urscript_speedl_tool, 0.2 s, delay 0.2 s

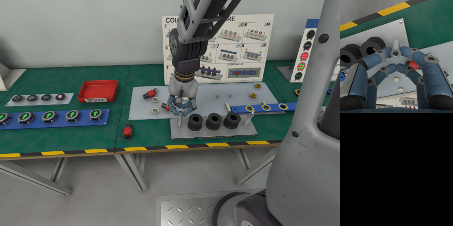R 42 436 374, -1 100 -1, -98 -1 21, 11, tips 18 -14 146, 18 13 146, -18 6 143, -18 -6 143. Base. Head -4 51. Camera 546, 0 78 63, 100 0 0

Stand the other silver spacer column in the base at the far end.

speedl(in_tool([0.002, 0.000, 0.057, 0.00, 0.00, 0.00]), a=5)
rq_move(255)
set_thumb([0.000, 0.000, 0.000])
set_index([0.000, 0.008, 0.002])
set_middle([0.000, 0.000, 0.000])
set_ring([0.000, -0.005, 0.005])
set_base([0.000, 0.000, 0.00])
set_head([0.00, 0.00])
